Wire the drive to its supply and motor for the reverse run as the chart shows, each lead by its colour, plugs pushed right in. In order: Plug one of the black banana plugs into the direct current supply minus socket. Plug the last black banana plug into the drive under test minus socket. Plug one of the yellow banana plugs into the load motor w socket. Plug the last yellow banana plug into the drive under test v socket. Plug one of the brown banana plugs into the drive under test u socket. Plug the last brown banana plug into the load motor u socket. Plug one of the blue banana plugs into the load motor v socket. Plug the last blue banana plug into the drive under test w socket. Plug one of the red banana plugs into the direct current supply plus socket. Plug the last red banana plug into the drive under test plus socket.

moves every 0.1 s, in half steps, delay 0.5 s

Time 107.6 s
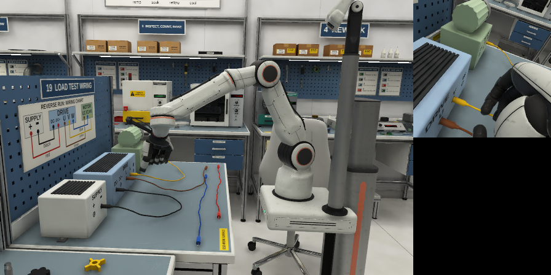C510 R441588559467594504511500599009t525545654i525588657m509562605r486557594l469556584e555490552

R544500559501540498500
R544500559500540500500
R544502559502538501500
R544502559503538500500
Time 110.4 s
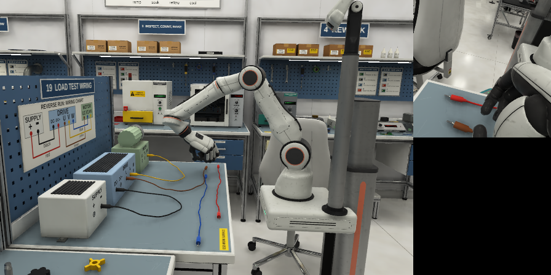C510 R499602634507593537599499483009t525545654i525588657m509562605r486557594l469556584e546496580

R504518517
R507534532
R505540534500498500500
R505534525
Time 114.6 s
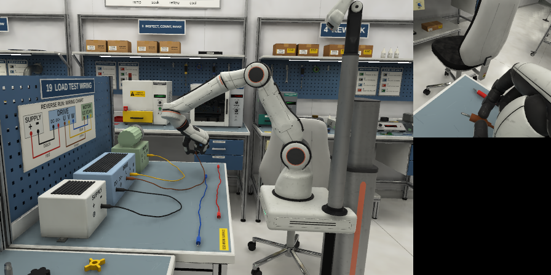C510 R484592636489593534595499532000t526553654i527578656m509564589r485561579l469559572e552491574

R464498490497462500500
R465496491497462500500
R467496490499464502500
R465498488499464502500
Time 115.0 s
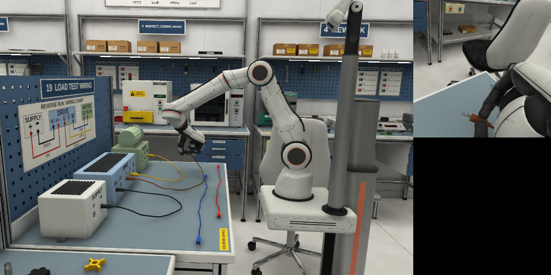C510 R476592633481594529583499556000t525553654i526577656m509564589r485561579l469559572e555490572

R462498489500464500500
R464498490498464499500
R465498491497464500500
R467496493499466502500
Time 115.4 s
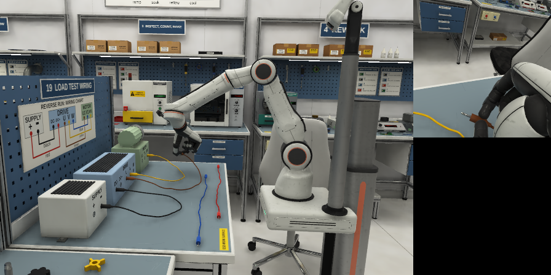C510 R467592631475595521563499577000t525553654i526577656m509564589r485561579l469559572e558488571

R467496493500468500500
R470498492500470500500
R471502494499474502500
R473506495499480502500
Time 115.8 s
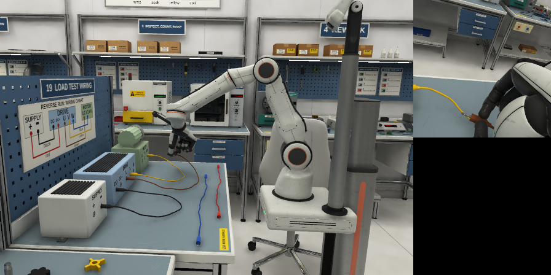C510 R458592628472595513540499592000t525553654i526577656m509564589r485561579l469559572e559487570

R471512497500482500500
R470518498500486500500
R472518499499492502500t503521488i504480488
R476520500499494502500t503521489i504481489
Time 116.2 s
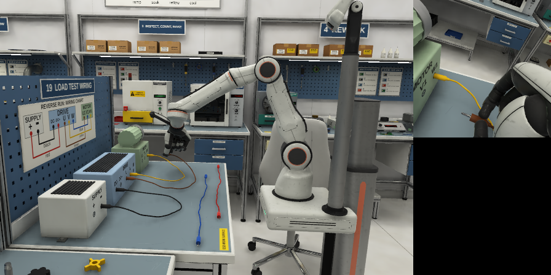C510 R450592625470595506517499599000t525553654i526577656m509564589r485561579l469559572e560487570

R482518500t503521488i504480488
R484516500t503523486i504478486
R487512500t503522488i504480488
R494506500t503518491i503484491m500501499r500501498l500501499
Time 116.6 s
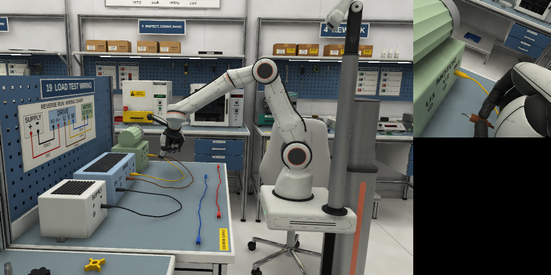C510 R443595624470595502505500600000t525553654i526577656m509564589r485561579l469559572e556489572

Rt502513493i502488493m500501497l500501498
Rt502511495i502490495m500501498l500501499
Rm500499500l501500500
R500498500m500499502r500500501l501499501
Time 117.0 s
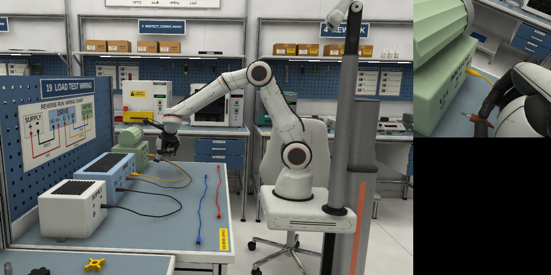C510 R439599624470595501503500600000t525553654i527577657m509564589r485561579l469559572e551491572

R492498501502500501500
R483498501
R480498502
R482498503499502502500
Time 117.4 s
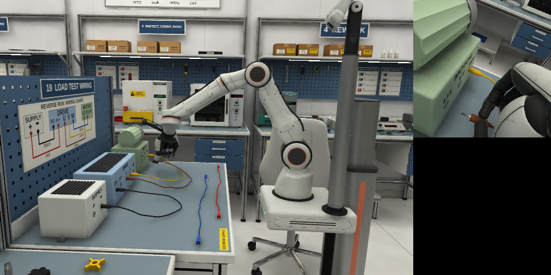C510 R438600624470595501503500600000t525553654i526577657m509565586r486562578l468561571e551491572

R482496503500502503500
R483498501t502513494i502489494
R486498501t502511494i502490494
R490498499i502490495
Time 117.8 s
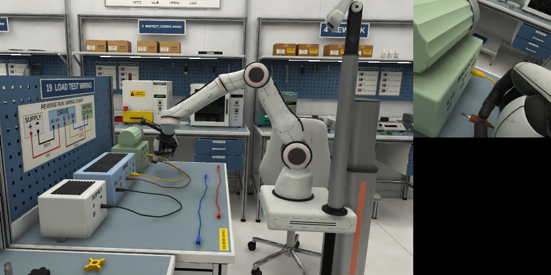C510 R435600625469595501503499600000t525552655i526577657m509564588r486561579l469560572e549493573

R494498500
R497498500
hold
R500498500
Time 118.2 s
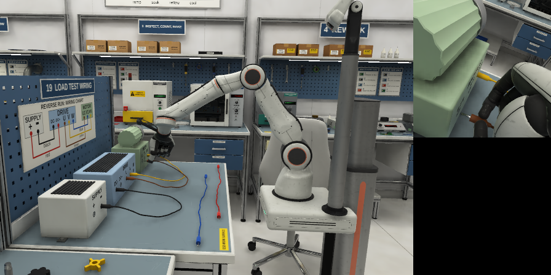C510 R431600625469595502504500600000t525553655i526577657m509564588r486561579l469560572e546495573

hold
hold
R496498499
R493498499
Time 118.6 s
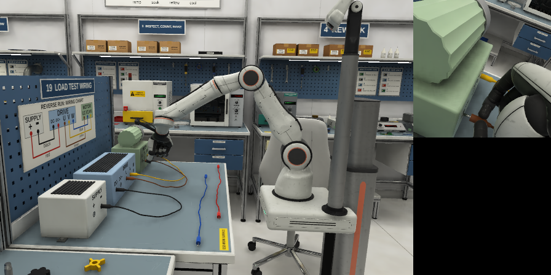C510 R430600625468595502504499600000t526552654i526577657m509564588r486561579l469560572e545495573

R490498499t502514493i502488493m500500501
R490496499t503516492i503486492
R493498499t503519490i503483490
R496498499t504521489i504481489
R494498498t503523487i502479486
R491496498t504524487i501477485
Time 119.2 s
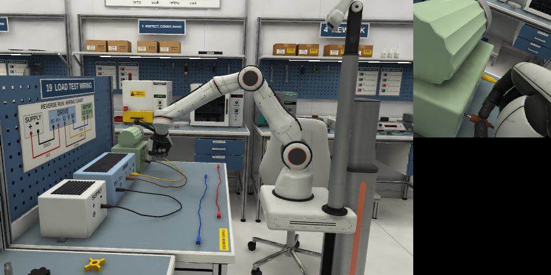C510 R429600625468595502504499600000t525552654i526578657m509564588r486561579l469560572e544496573

R491498498i504478486
R491498498
R491498498
R491498498
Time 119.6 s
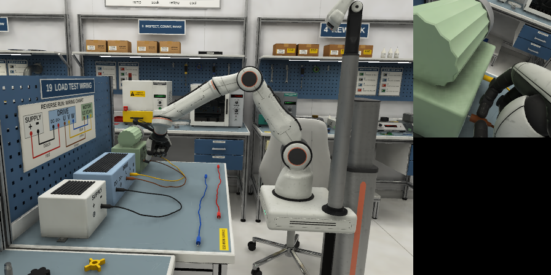C510 R428600625468595502504499600000t525553654i528578657m509564589r486561579l469560572e543496573

R489498498
R487498497
R487498497
R491498498
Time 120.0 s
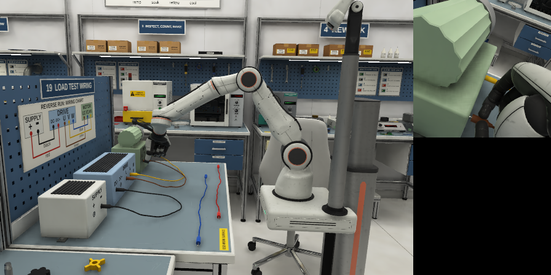C510 R427600625468595502504499600000t523553654i526578657m509564589r486561579l469560572e543497573

R491498498
R489498498
hold
Rt504523487i505478485
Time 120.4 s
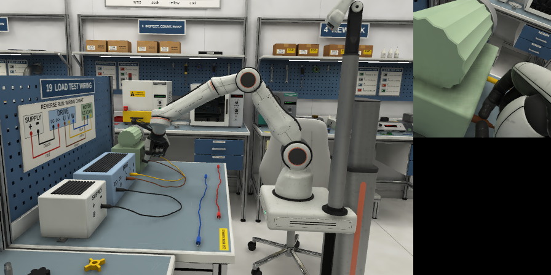C510 R426600625468595502504499600000t524553654i526578657m509564589r486561579l469560572e542497573

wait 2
R496498499
R500498500
R502498501
R503498500
R503498500
hold
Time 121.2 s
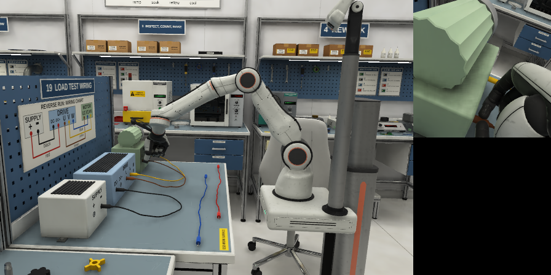C510 R426600625468595502504500600000t523553654i526578657m509564589r486561579l469560572e542497573

R500498500
hold
R498498499
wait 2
Rt502512494i502488493
Rt500501500i500499500
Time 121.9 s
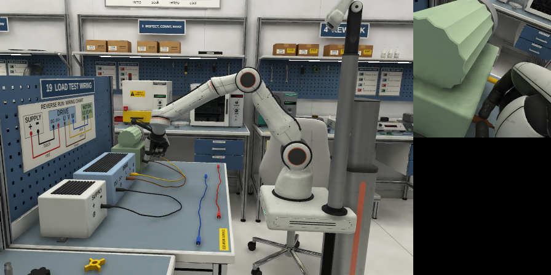C510 R426600625468595502504499600000t523553654i526578657m509564589r486561579l469560572e542497573

Rt500499500i500501500
Rt500498500i500502500
R500500500t501498500i500502500
Rt501497500i500502500
Rt501491501i499509499m500498506r500498505l501498505
Rt501493500i499510499m500499508l500498504
Rt500497500i499506500m500499508r500497510l501497508
Rm500500509r500499506l501499504
Rt500502500m500499508r500500505
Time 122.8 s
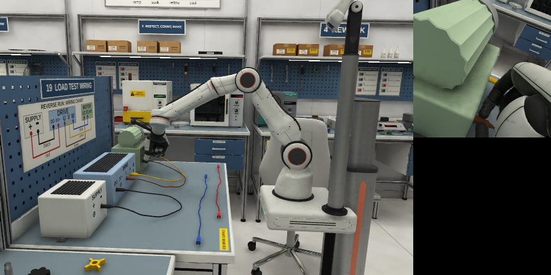C510 R425600625468595502503499600000t523550655i526580657m509564589r486561579l469560572e542497573

Ri500499500m500500503r500500503l501500502
Rm500500503r500500503l500500502
Rr500500503l500500502
Rr500499502l500500502
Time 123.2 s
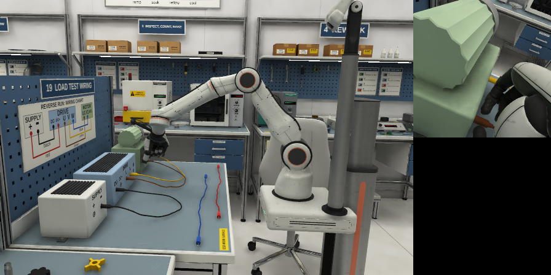C510 R425600625468595502503499600011t524544655i525589657m509562598r486558587l469556578e542497573

R508486499r500499502l501500502
R518464500l501500502
R543450500499502502500l501499502
R571450497
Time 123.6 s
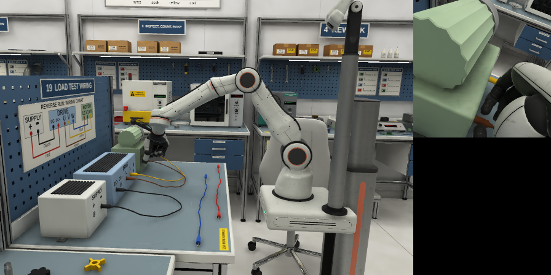C510 R425600625468595502503499600009t524545655i525589657m509562604r486558591l469556581e542497573

R583460492500510500500
R578476483500524500500
R568490476501534498500
R556498474501536498500
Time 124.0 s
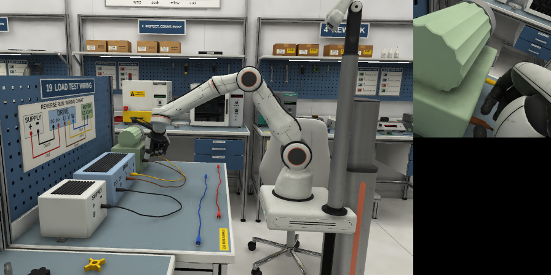C510 R428595625468595502504499600008t524546655i525589657m509562605r486557593l470556583e547494573

R551500475500536500500
R549502476500536500500
R549502476500538497500
R548502475500538497500
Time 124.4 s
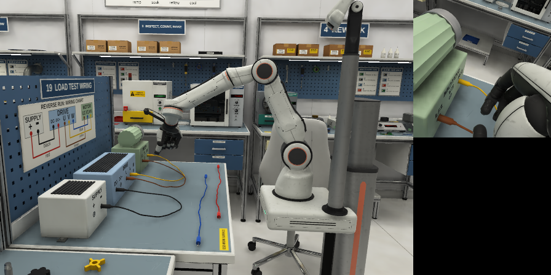C510 R445588622467594505516500599008t524546655i525589657m509562605r486557594l470555584e559487569

R548502475500536500500
R549504476500536500500
R548504475501536498500
R546502477501538498500
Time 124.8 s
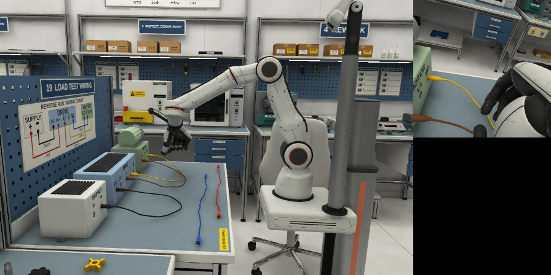C510 R456588617469594515542500591008t524546655i525589657m509562605r486557594l470555584e560487567

R548502478500538500500
R548502478500538500500
R548502475501538498500
R546502477500536497500
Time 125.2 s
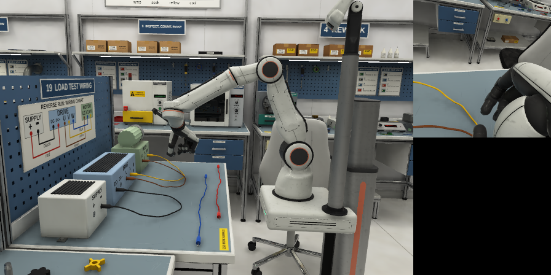C510 R467588612473594523565500576008t524546655i525589657m509562605r486557594l470555584e560487565

R547502479500536500500
R548502478500538500500
R546502477501536498500
R544502480501536498500
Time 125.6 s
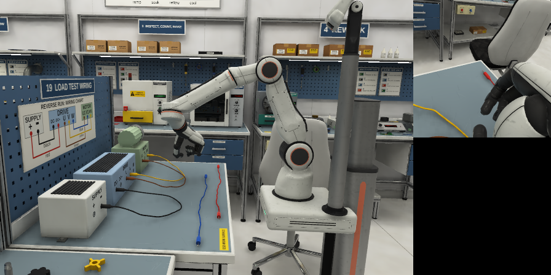C510 R477588608480593530584500554008t524546655i525589657m509562605r486557594l470555584e558488564

R543506481500534500500
R537512484498528499500
R532522488498524499500
R523534491500518500500
